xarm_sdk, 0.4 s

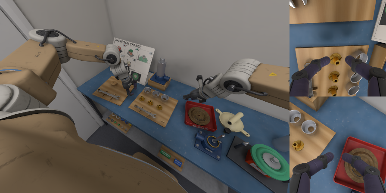R 529 10 161, 41 24 -88, 54 -84 2, 15, tips 0 -16 146, 0 16 147. L 451 362 99, 32 -4 -95, 94 12 32, 28, tips 0 23 146, 0 -22 147. Base. Head 32 50. Camera 88 43 606, 54 34 -77, 53 -85 0
right.set_servo_cartesian([529.4, 9.8, 160.8, 178.6, -28.0, 33.3])
right.set_gripper_position(100)
right.move_thumb(0.0, -15.9, 146.1)
right.move_index(0.0, 15.6, 146.7)
left.set_servo_cartesian([451.2, 362.4, 99.4, 161.6, 4.5, 96.1])
left.set_gripper_position(190)
left.move_thumb(0.0, 22.6, 146.2)
left.move_index(0.0, -22.2, 146.9)
base.move(0.0, 0.0, 0.0)
head.move(32.0, 49.9)

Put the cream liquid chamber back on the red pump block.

right.set_servo_cartesian([529.3, 10.0, 161.1, 178.6, -28.0, 33.3])
right.set_gripper_position(98)
right.move_thumb(0.0, -15.7, 146.1)
right.move_index(0.0, 15.8, 147.0)
left.set_servo_cartesian([481.3, 286.6, 110.7, 155.5, 3.1, 96.1])
left.set_gripper_position(189)
left.move_thumb(0.0, 22.8, 145.8)
left.move_index(0.0, -22.1, 147.0)
base.move(0.0, 0.2, 0.0)
